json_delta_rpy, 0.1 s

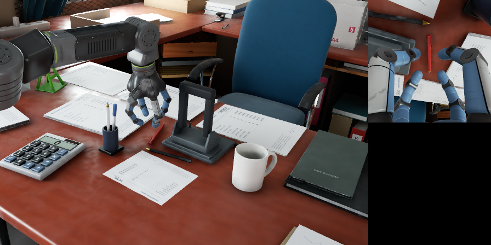R 582 -461 841, 16 -13 -98, 94 32 11, 45, tips 0 -31 147, 30 0 146, 0 30 146, -30 0 146. Camera -378 -347 1325, 87 -19 -46, -19 -98 5

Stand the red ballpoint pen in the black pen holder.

{"arm": {"position": {"x": -0.3, "y": 0.1, "z": -10.0}, "grip": 0.31}}
